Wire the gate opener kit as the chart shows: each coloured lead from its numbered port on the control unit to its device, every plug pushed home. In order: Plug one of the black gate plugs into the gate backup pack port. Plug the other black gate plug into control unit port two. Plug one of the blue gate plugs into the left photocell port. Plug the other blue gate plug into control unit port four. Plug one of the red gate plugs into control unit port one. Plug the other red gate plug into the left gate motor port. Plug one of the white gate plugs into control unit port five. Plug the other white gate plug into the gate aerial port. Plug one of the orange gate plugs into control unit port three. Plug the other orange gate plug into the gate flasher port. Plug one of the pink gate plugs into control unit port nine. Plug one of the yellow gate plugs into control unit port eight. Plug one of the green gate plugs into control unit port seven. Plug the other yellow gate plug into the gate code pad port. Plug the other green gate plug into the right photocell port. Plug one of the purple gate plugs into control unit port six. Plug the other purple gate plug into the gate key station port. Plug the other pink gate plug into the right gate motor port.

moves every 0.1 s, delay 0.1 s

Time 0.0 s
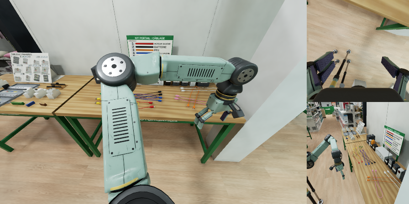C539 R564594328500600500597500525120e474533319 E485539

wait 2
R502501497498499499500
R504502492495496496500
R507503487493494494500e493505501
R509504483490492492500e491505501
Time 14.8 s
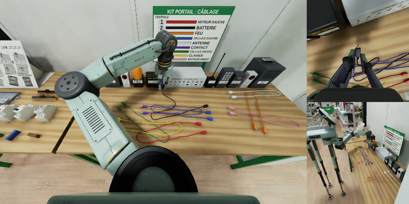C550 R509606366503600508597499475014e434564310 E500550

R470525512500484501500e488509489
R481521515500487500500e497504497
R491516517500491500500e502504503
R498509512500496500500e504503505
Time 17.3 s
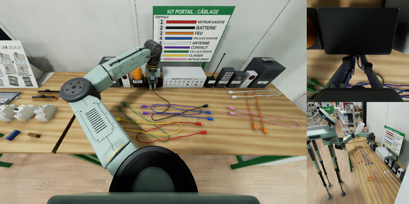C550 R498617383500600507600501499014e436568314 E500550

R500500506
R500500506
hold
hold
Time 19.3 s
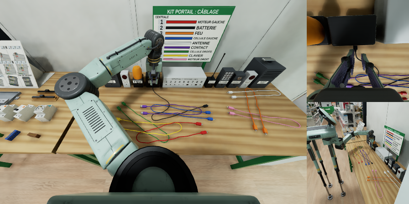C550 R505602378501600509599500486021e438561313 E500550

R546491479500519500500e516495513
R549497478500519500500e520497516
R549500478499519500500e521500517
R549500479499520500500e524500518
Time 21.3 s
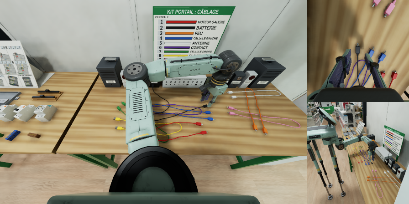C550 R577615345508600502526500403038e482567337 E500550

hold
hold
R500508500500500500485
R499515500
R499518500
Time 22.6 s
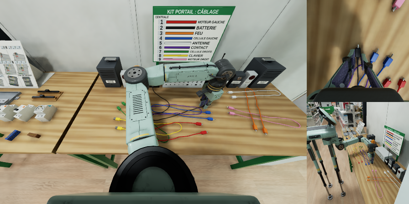C550 R576624345508600503526500403014e482572337 E500550

R500492500
R499482500499499500500
R493471503500493500500e495482497
R485464507500485500500e490478495
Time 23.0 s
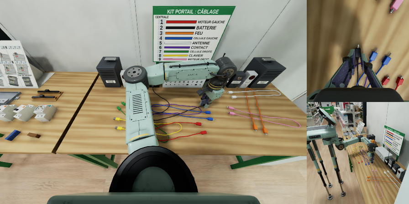C550 R575617345508600503530500405014e481568336 E500550

R475463512500478500500e480478492
R465468517499473500500e475481490
R458476520500471500500e468485487
R455484521500471500500e467490486
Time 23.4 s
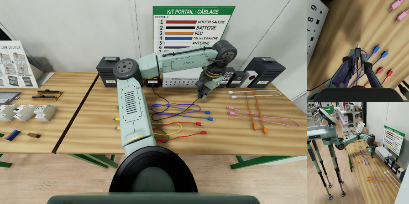C550 R564604351507600505559500419014e470560332 E500550

R453494522500471501500e467494485
R454504522500471501500e469497485
R455515522500471501500e471503486
R457522522500470500500e473508487
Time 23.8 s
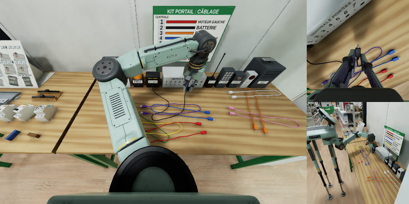C550 R541604362504600508590500457014e456559326 E500550

R465526521500472500500e480508490
R473525521500475500500
R483520520500480500500
R492516518500486500500
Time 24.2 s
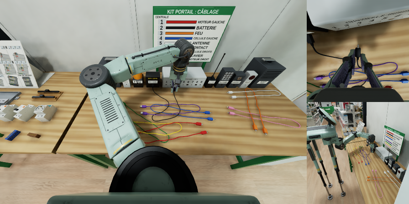C550 R530614370501600508599499490014e450563323 E500550

R498510513501493501500
R501505508
R501502504
hold
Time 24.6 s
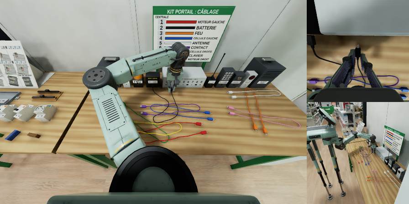C550 R529618375500600509600500499014e451565324 E500550

hold
hold
hold
R500500505
R499500510
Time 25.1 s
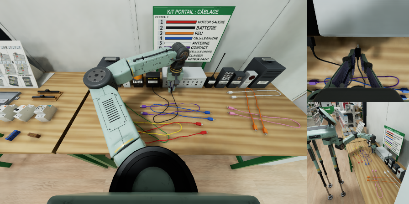C550 R529618376500600509600500499014e452565325 E500550

R499500511
R500499509
R501499508
R500500507
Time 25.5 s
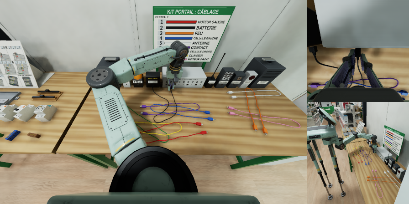C550 R529617380500600508600500499014e453565326 E500550

R500500508
R500500510
R500500511
R500501510e503496501
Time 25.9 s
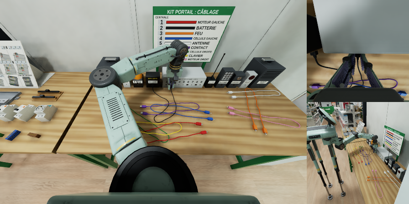C550 R529617383500600507600500499014e455566327 E500550

Re501497500
R500501505
R500501503
R500500501
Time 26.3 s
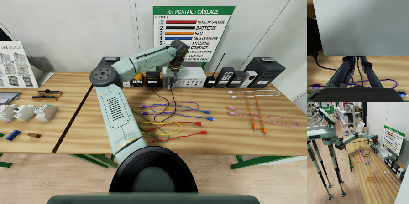C550 R529617382500600508600500499014e455565327 E500550

R500500500
R500500499
hold
hold
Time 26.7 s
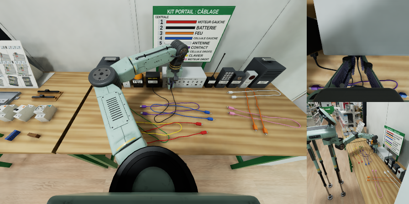C550 R529617382500600509600500499014e455565326 E500550

R500500499500500500510
R500500499500500500505
hold
hold
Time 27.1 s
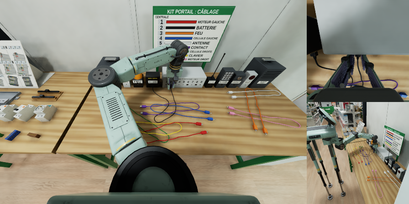C550 R529617382500600509600500499019e454565326 E500550

R500496500
R500486499
R501476496500502500500
R503469492500509500500e501484497
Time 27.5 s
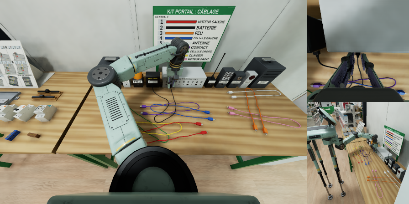C550 R529612381500600509600500498019e455563326 E500550

R509468488500516500519
R517475481499522500500
R524485476499526500500
R526495474500527500500e507500504
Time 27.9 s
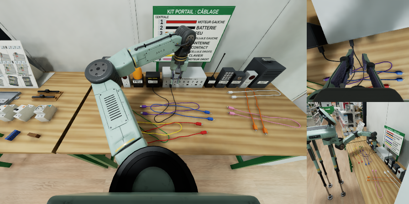C550 R537601372503600508593500463035e456558326 E500550

R528499472500528500500e509500505
R528500473500527500500e511502506
R529500472499528500500e512504507
R527501473499527500500e515504508
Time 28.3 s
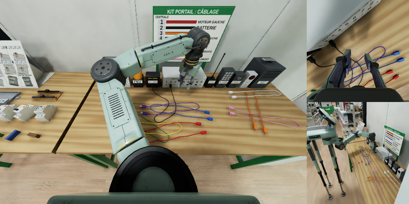C550 R549601360506600506570500429038e461559328 E500550

R528503472500528500500e515505508
R528507474500527500500e515507508
R527510475499526500500
R526515475499527500500
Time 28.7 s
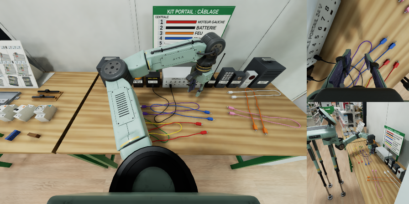C550 R560603350507600504541500409038e468562332 E500550

R525518475500528500500
R524520476500527499500
R523519478500526499500e519512507
R520516482499525500500e516507505
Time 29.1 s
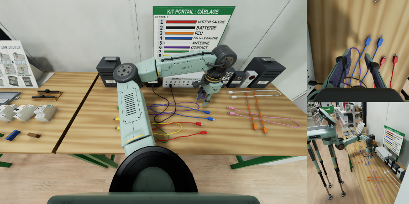C550 R571613339508600500497500400038e476568335 E500550

R515511486500522500500e514506504
R509507491500516500500
R505503494500510500500
R502502498500505500500
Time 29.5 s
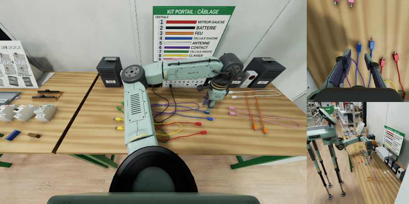C550 R575615335508600498475500403038e481570337 E500550

hold
hold
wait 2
R500507500500500500485
R500514499
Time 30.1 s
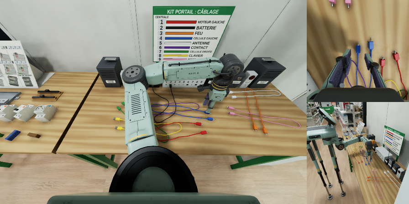C550 R575616335508600498475500403038e481571337 E500550

R500518499
R500517499500501499500
R500512500
R500507500500500500477
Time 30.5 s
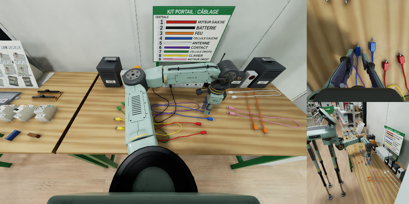C550 R575623335509600498474500404023e480575337 E500550

R500503500
hold
R500501500
hold
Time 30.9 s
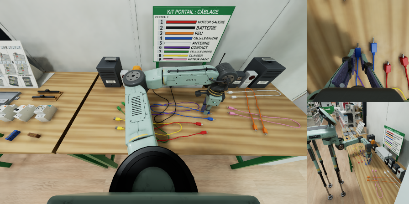C550 R575624335508600498474500403014e480576337 E500550

hold
R500492500
R499482501e499487499
R493471502500495500500
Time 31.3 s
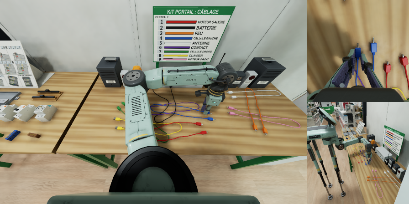C550 R575622335508600498474500403014e480573337 E500550

R484465504499490500500
R473464507499486500500
R465469509500483500500e470483489
R458476511500481500500e462485485
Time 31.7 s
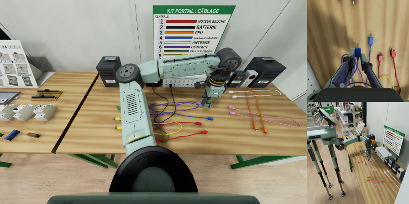C550 R564606338509600500494500400014e471566333 E500550

R454483512500481501500
R451491513499481501500
R451496513499481501500
R450499513500481500500e459501475
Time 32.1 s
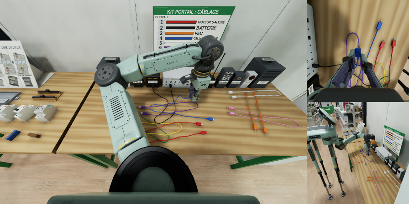C550 R546601343509600502519500402014e453565325 E500550

R452500513500482500500e461491471
R451500513500482501500e463483467
R450500514500481501500e467488468
R451500513500481500500e470499470
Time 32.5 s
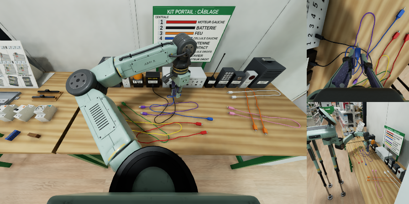C550 R523601349508600504548500412014e437561312 E500550

R450500513500481500500e475501472
R450500514500481501500e476502472
R450500514500481501500e480501474
R451500513500481501500e482502475
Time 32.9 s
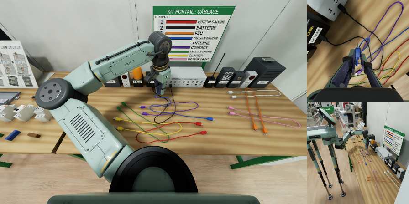C550 R504601354507600506568500427014e426562300 E500550

R452500513500481500500e485502477
R451500513500481500500e486501477
R450501513500481501500e488500479
R451503513500481501500e491501483
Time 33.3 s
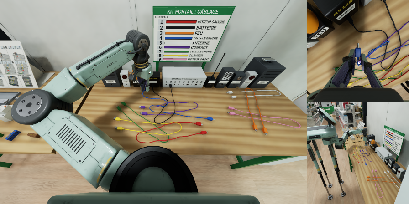C550 R480601361505600507588499452014e420563290 E500550

R453508513500481501500e492504485
R453515513500481501500e492506485
R457520512501482501500e493507487
R463524514501482501500e495509492
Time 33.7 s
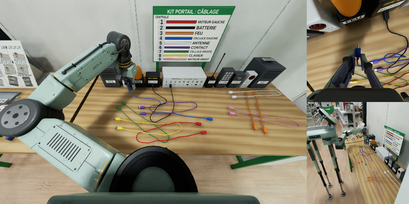C550 R460607366502600508598500479014e416565284 E500550

R471525516500484500500
R482522518500488500500
R493516518501491501500
R499509513
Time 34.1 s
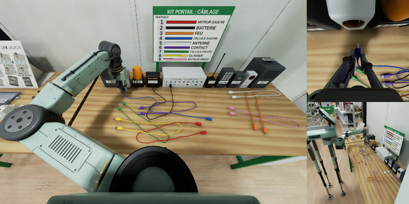C550 R451615373501600508600499496014e417570286 E500550

R500505508
hold
hold
hold
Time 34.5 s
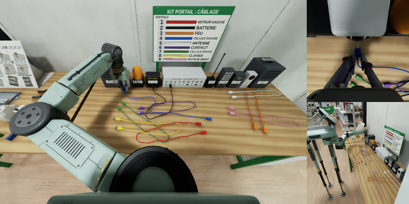C550 R451617376500600509600501499014e417570288 E500550

hold
hold
R500500504
R500500508
R500501509
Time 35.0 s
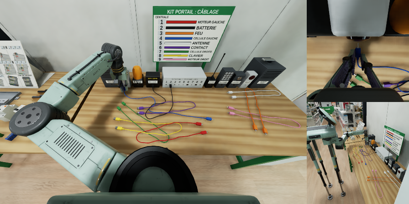C550 R451617377500600509600500499014e418570289 E500550

R500500508
R500500507
R500500506
R500500505
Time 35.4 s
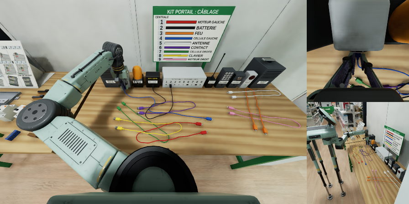C550 R451618380500600509600500499014e419570292 E500550

R500500503
R500500502
hold
hold
R500500504
